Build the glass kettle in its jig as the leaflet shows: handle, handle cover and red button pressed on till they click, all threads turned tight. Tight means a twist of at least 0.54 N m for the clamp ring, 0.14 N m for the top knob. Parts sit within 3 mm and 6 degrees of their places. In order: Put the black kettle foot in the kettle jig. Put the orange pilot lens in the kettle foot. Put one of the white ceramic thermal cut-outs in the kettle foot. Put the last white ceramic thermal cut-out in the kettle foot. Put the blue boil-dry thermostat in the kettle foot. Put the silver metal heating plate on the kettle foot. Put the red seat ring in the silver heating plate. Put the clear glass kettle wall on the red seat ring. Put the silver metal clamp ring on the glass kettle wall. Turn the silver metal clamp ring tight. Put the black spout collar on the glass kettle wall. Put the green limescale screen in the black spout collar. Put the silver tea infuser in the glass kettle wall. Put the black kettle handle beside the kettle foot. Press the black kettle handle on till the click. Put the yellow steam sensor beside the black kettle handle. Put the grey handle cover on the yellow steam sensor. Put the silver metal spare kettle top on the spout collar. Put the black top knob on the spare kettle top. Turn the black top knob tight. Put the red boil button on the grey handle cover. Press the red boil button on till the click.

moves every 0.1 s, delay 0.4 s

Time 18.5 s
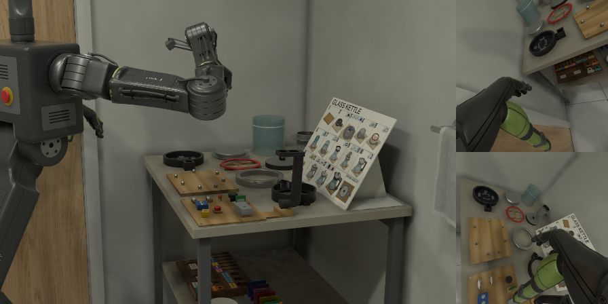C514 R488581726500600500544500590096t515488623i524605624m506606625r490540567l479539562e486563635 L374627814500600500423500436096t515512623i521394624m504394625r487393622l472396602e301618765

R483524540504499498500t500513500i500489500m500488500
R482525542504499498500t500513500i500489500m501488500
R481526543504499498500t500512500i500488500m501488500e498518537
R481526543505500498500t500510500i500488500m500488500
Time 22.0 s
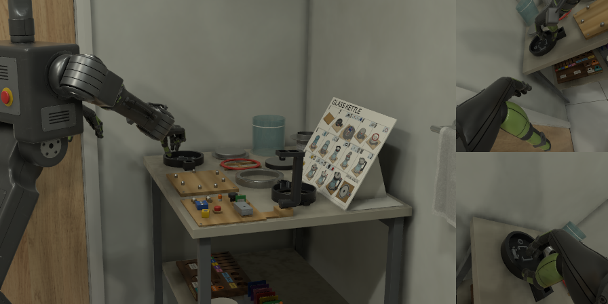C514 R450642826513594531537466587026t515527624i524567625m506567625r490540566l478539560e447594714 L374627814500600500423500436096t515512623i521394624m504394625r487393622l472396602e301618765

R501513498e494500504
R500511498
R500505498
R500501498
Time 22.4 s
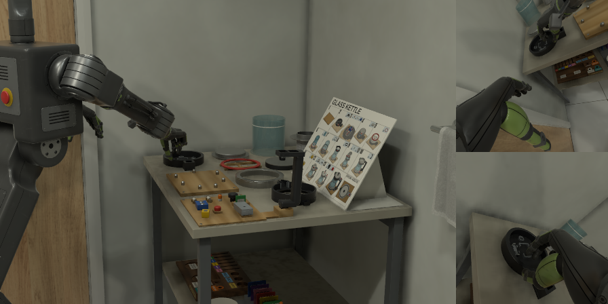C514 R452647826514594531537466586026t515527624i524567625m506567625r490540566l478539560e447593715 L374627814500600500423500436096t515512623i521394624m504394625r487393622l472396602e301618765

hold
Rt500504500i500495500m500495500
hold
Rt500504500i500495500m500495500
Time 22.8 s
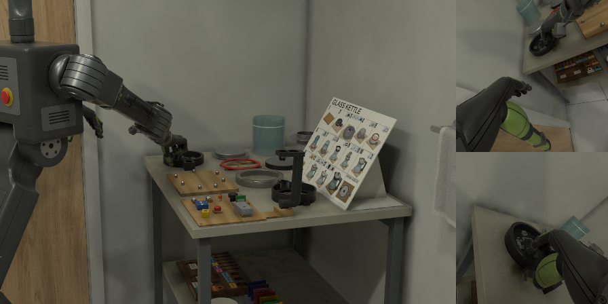C514 R452651825514594531537466586026t515527624i524567625m506567625r490540566l478539560e445593716 L374627814500600500423500436096t515512623i521394624m504394625r487393622l472396602e301618765

Rt500504500i500495500m500495500
Ri500495500m500495500
Rt500503500i500495500m500495500
Rt500504500i500494500m500500499
Ri500494500m500501500
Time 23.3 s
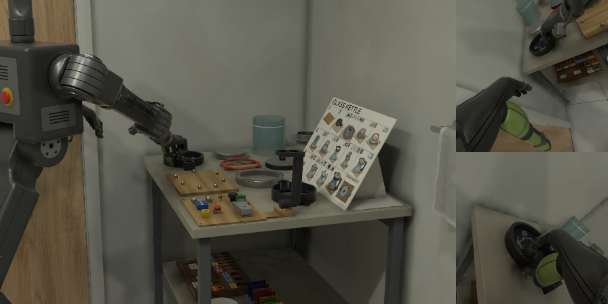C514 R452651825514594531537466586017t515530624i524563625m506563625r490540566l478539560e445593716 L374627814500600500423500436096t515512623i521394624m504394625r487393622l472396602e301618765

Rt500502500i500494500
Rt501507498i498495498m500495499r500500499l501500499
R500499499t502516494i497492496m499491497r500500497l501500497
Rt503524490i497489494m499488495
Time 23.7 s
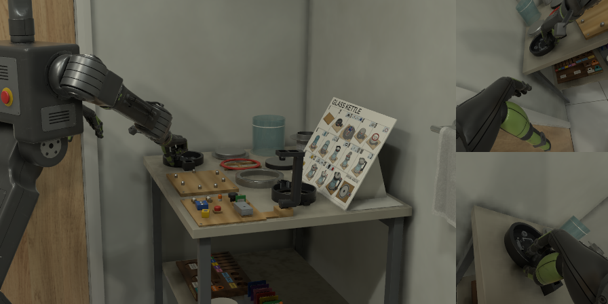C514 R452651825513594531537466586009t515534624i524557626m506558625r490540566l478539560e445593716 L374627814500600500423500436096t515512623i521394624m504394625r487393622l472396602e301618765

Rr500500497
Ri498487495m499489495r500500497l501500497
Ri497487495
Rr500500497
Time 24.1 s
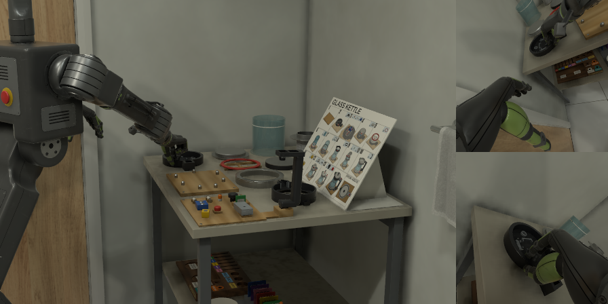C514 R452651825514594531537466586006t515535624i524555626m506557625r490540565l479539559e445593716 L374627814500600500423500436096t515512623i521394624m504394625r487393622l472396602e301618765

Rt502522491r500500497l500500498
R500497498
R500493498504500498500r500501497l500500498
R500487497508500497500e509503492
R500482496508500497500e512500492
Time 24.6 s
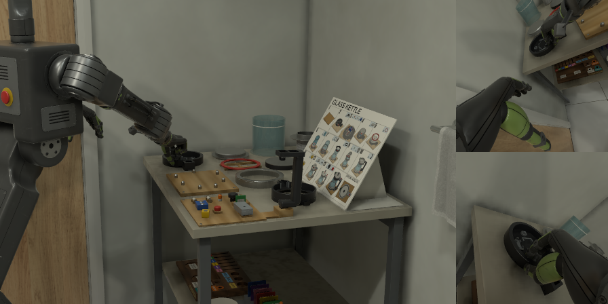C514 R452652825513594531537466586004t515536624i524555626m505556625r490540560l479539555e445593716 L374627814500600500423500436096t515512623i521394624m504394625r487393622l472396602e301618765

R501479494505500498500m500488494r500501499l500501499
R504480485
R507484474
R511485462r499501499l500501499
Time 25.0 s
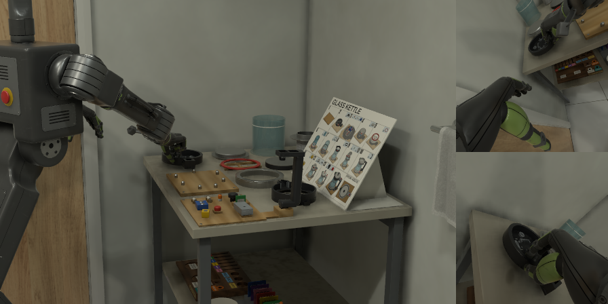C514 R452648825516591537536459584004t515537624i524555626m505557625r490541558l479539553e447594714 L374627814500600500423500436096t515512623i521394624m504394625r487393622l472396602e301618765

R513485454
R514487450e535498458
R514490449e531496456
R514494449500499501500e526497454
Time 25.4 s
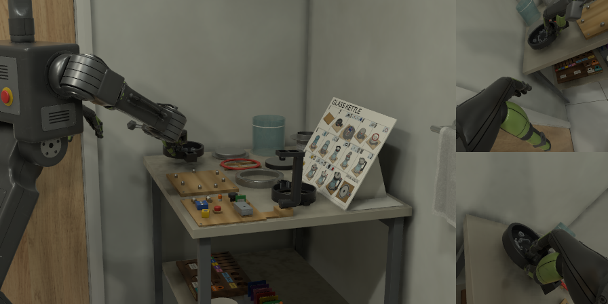C514 R454641818517590540536457583004t515537624i524555626m506557626r490542557l478540552e456594707 L374627814500600500423500436096t515512623i521394624m504394625r487393622l472396602e301618765

R515497449e522497452
R515499448e519496452
R514499448e516494451
R514501449500499500500e512493451
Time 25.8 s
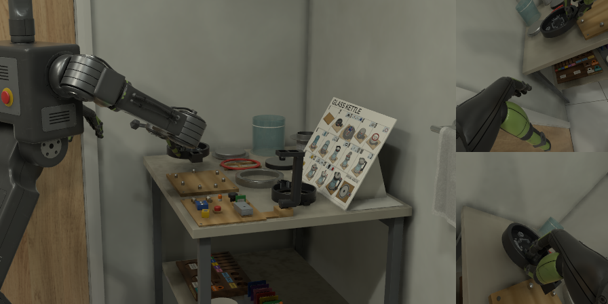C514 R460637797517590540536457583004t515537624i524555626m506557626r490542556l478541551e471594689 L374626814500600500423500436096t515512623i521394624m504394625r487393622l472396602e301619765

R513503451e509492452
R512505458e505492459
R509507468e502494469
R504509481t503521492m499487493r500501499l500501500e499499482
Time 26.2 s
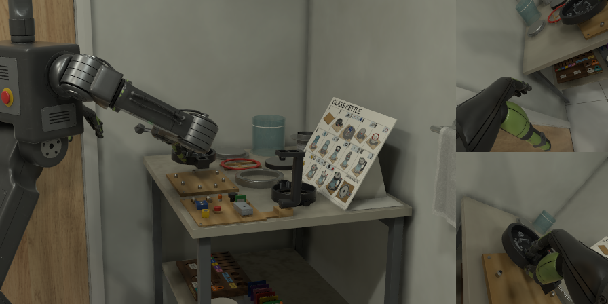C514 R466636775516590540535457583004t515537624i524555626m506557626r490542556l478541551e479592669 L374627814500600500423500436096t515512623i521394624m504394625r487393622l472396602e301618765

R501511491e498504492
R500507498501500500500e499503497
hold
hold
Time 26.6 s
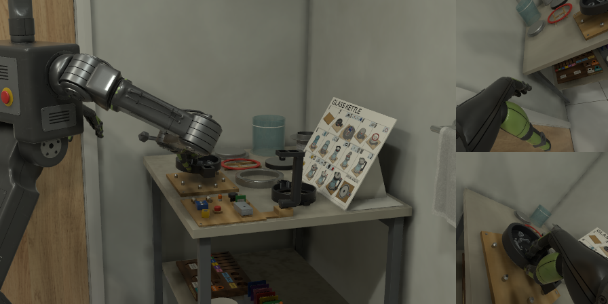C514 R471639759515590540535457583004t515537624i524555626m506557626r490542556l478541551e482589651 L374626814500600500423500436096t515512623i521394624m504394625r487393622l472396602e301618765

R499498499
hold
hold
R499498500
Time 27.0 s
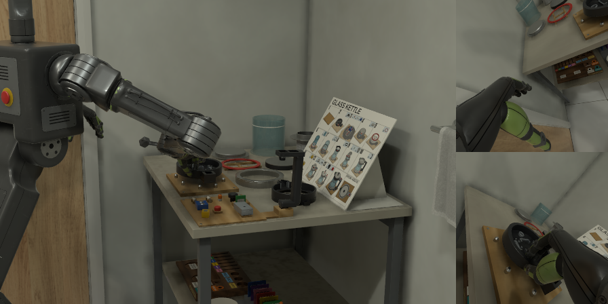C514 R471642758515590540535457583004t515536624i524555625m506557625r490543556l478542551e481590649 L374627814500600500423500436096t515512623i521394624m504394625r487393622l472396602e301618765

hold
R499498500
hold
hold
hold
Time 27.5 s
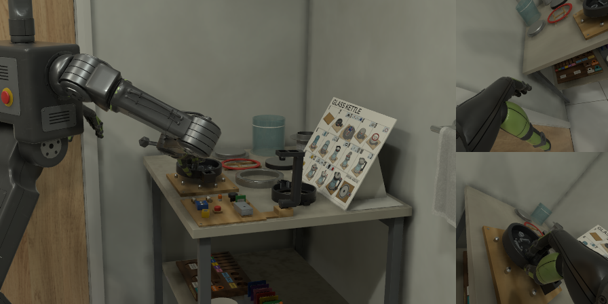C514 R471642758515590540535457583004t515536624i524555625m506557625r490543556l478542551e481590649 L374627814500600500423500436096t515512623i521394624m504394625r487393622l472396602e301618765

R498502501498502498500
R497506503497505496500
R497508503497504496500
R498508501
R500507499
R499506499
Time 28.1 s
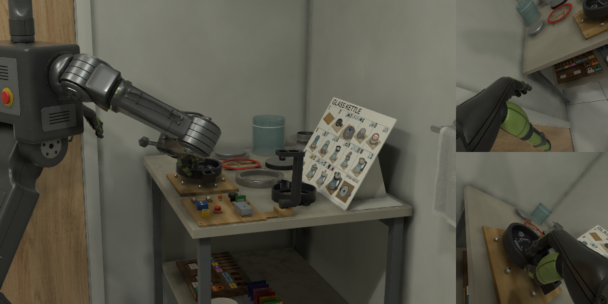C514 R470643759516591539536458583004t515536624i524555625m506557625r490543556l478542551e481590650 L374627814500600500423500436096t515512623i521394624m504394625r487393622l472396602e301618765

hold
hold
R500499499t504521492m499486492
hold
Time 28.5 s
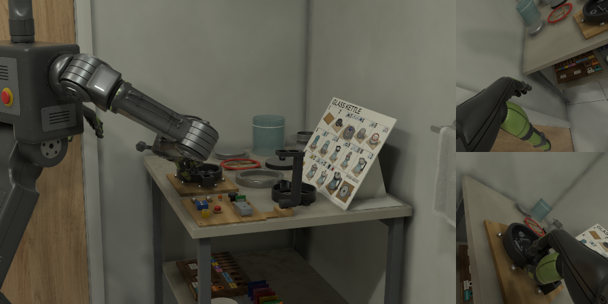C514 R470647760521591536537459583004t515536624i524554625m506557625r490543556l478542551e479594653 L374627814500600500423500436096t515512623i521394624m504394625r487393622l472396602e301618765

hold
hold
R500500499
R500501500500500500500t503516494i498491496m501489494
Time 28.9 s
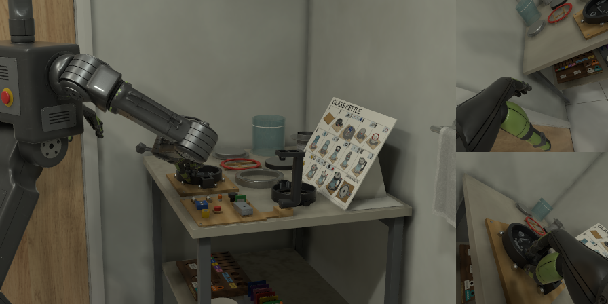C514 R470648760521591536537459583004t515536624i524554625m505557625r490543556l478542551e479594653 L374627814500600500423500436096t515512623i521394624m504394625r487393622l472396602e301618765

Rt501506498i499497499m501496498
R499499499t500499500i500501500m500501500
R499499499500500500500t500497500i500503500m499503500
Rt500495500i500505500m499505500
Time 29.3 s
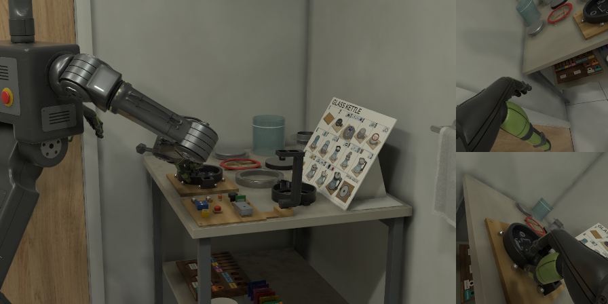C514 R470648760521591536537459583004t515536624i524554625m504556625r490543556l478542551e479594653 L374627814500600500423500436096t515512623i521394624m504394625r487393622l472396602e301618765

Rt500491500i501512499m500509499r500498504l501498503
Ri500510500m501507500l500499503
Rt500496500i500506500m502505500r500498507l500499504
R500498499m502501500l500499502
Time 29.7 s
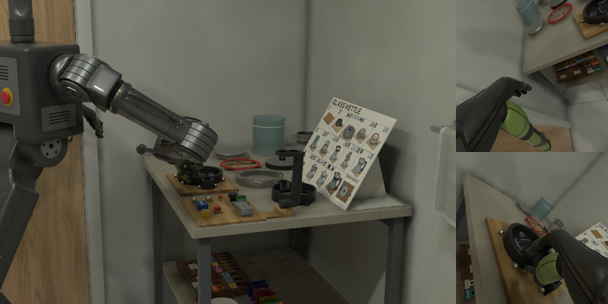C514 R470649760520591535537459583008t515534624i524556626m504558626r490543556l478542551e479594654 L374627814500600500423500436096t515512623i521394624m504394625r487393622l472396602e301618765

R500492499t501501500m501500500l501498504
R500485499r500500502l501499504
R500482499r500500502l501499504
R499484499r500500502
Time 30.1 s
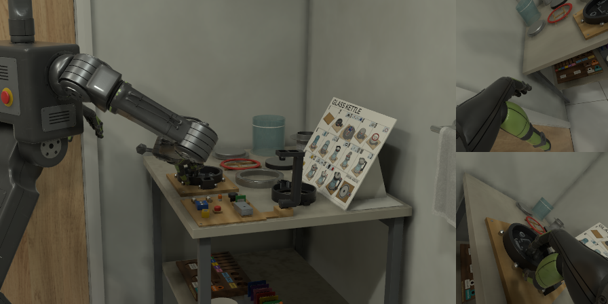C514 R470649760520591535537459583025t514526624i524567625m505566625r490541560l478541554e479594654 L374627814500600500423500436096t515512623i521394624m504394625r487393622l472396602e301618765

R499490499r500500502
hold
hold
hold
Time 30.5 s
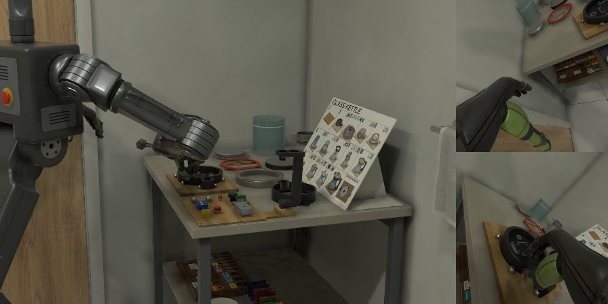C514 R470644760521591535537459583024t515527624i524567625m506566625r490540564l478539559e480592653 L374627814500600500423500436096t515512623i521394624m504394625r487393622l472396602e301618765

Rt500499501i500502501
Rt499491502i498511502m499493496
Rt500477502i497525502m499481478
Rt500467500i494533499m500479461
Rt501469497i495528496m501485460
Ri494516496m501495474
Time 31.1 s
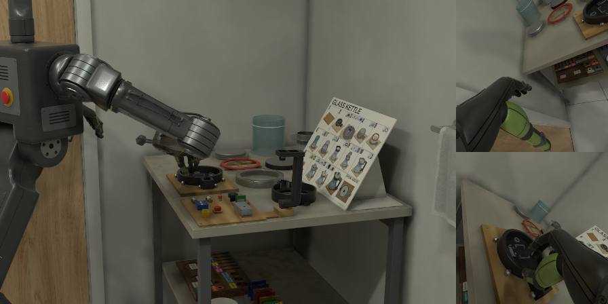C514 R470642760520591535537459583025t515527624i524567626m506566625r490540566l479539560e481591653 L374627814500600500423500436096t515512623i521394624m504394625r487393622l472396602e301618765

Rt500492498
Rm500500494
Rm500500496
R501498498t500512502i500488502
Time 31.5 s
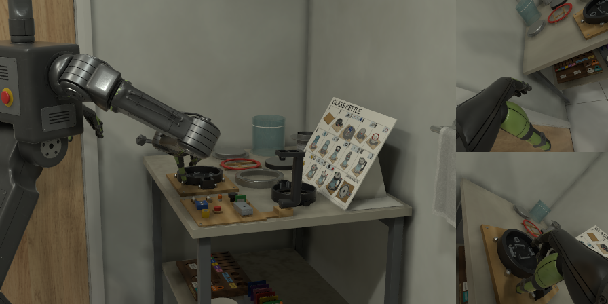C514 R470642760520591535537459583061t515496625i519600626m505544589r490540566l479539560e481591653 L374627814500600500423500436096t515512623i521394624m504394625r487393622l472396602e301618765

R502497496499500501500t500511501
R504496493498501502500t500514501i500487501
R506495490498502502500t500510500i500489500
R508494487497503502500t500511500i500489500
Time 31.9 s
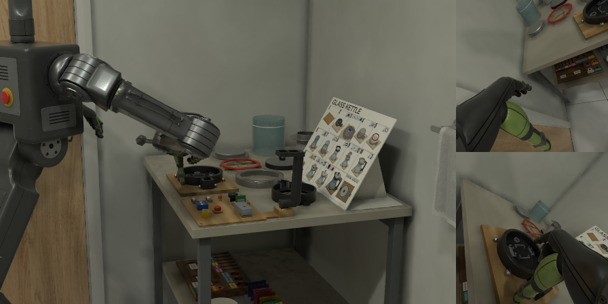C514 R470642760520591535537459583071t515488623i515606624m506543576r490540566l479539560e481591653 L374627814500600500423500436096t515512623i521394624m504394625r487393622l472396602e301618765

R510494484496504503500t500512500i500489500e505487491
R511494482496504503500t500511500i500489500e506484489
R513493480495505504500t500510500i500489500
R514494478494505505500t500509500i500488500
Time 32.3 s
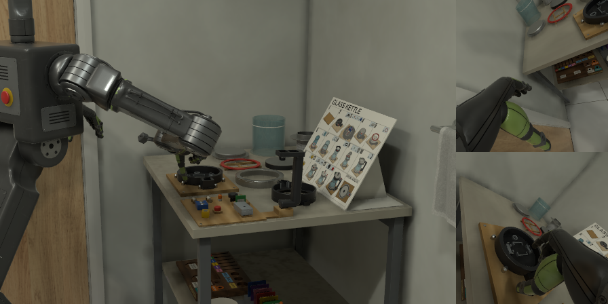C514 R472641757519592533539462584049t515503625i515590626m506543575r490540566l479539560e482589651 L374627814500600500423500436096t515512623i521394624m504394625r487393622l472396602e301618765

R514495477494505505500t500509500i500489500
R515499477494506504500t500510500i500494500
R515501477494506504500t500501499i500497499
R514502478494505505500t501509498i501489497m500500498r500500499l500501499
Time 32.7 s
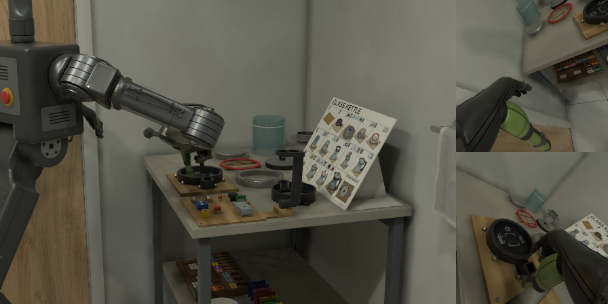C514 R477639749516595526547469583029t515516625i515576626m506543575r490540566l479539560e484583646 L374627814500600500423500436096t515512623i521394624m504394625r487393622l472396602e301618765

R515503478495505505500t500503499i500496499m500501499r500499500l500501500
R515505478495506504500t501513497i501489497m500500498r500500498l500501498
R514506478494505504500t501518495i502485495m500500497r500500497l501500497
R513505480494505504500t500500501i500501500m500500501r500500501l501500500
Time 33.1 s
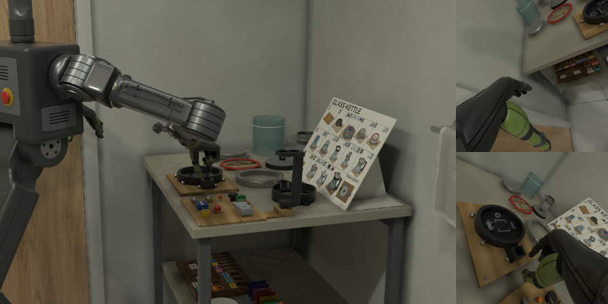C514 R483638739511598516555480581014t515526625i516567626m506543575r490540566l479539560e484578640 L374627814500600500423500436096t515512623i521394624m504394625r487393622l472396602e301618765

R512504482495505503500t499492503i498511503l500500501
R509504485497504503500t499489503i498513504r500500502l500500502
R508503487497503502500r500500501
R506502490497502502500
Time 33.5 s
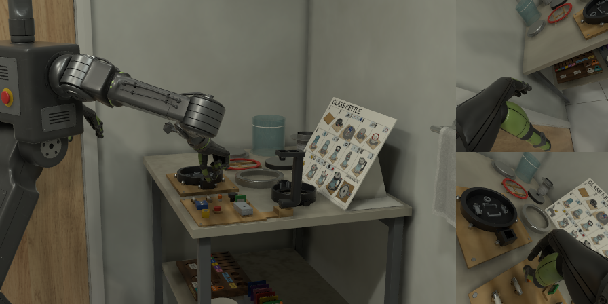C514 R490640730506600508563490577000t516537622i517555622m506543572r490540564l478540558e484574634 L374627814500600500423500436096t515512623i521394624m504394625r487393622l472396602e301618765

R504501493
R502500496499501501500
hold
hold
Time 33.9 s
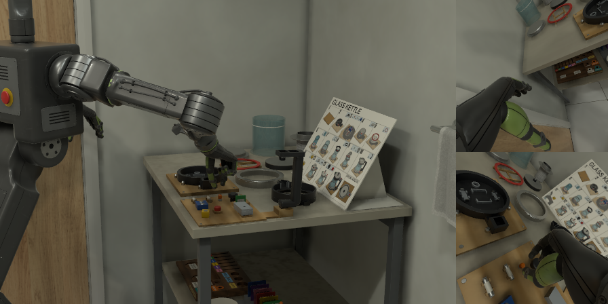C514 R494643723501600502568498574010t515529624i515565625m506544574r490540566l479539559e484572631 L374627814500600500423500436096t515512623i521394624m504394625r487393622l472396602e301618765

R498503503t500501500i500499500
R497508506t500505499i500495499m500500499r500500499
R497512506t500501500i500499500m500500501r500501500
R497514505t500504499i500496499m500500499r500500499
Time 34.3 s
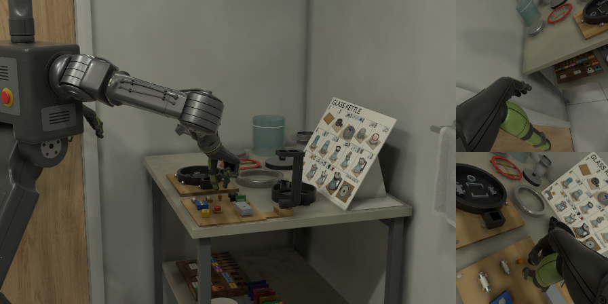C514 R495643721499600500569501573011t515529624i515565625m506544574r490540566l479539559e484571630 L374627814500600500423500436096t515512623i521394624m504394625r487393622l472396602e301618765

R498513503t500499501i500502501m500500501r500500501e501504507
R498510501i500501500
R500504499
Rt500499500
